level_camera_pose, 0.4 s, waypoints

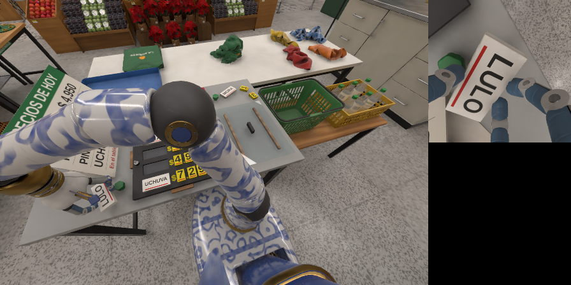R -368 465 96, -3 100 0, -73 -2 -69, 37, tips 0 -47 147, 13 9 149, -14 8 150. Base. Camera 533, 0 84 55, 100 0 0
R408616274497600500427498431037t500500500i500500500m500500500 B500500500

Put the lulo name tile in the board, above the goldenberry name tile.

R414615282497600501400497493022t500508499i498496499m502494499
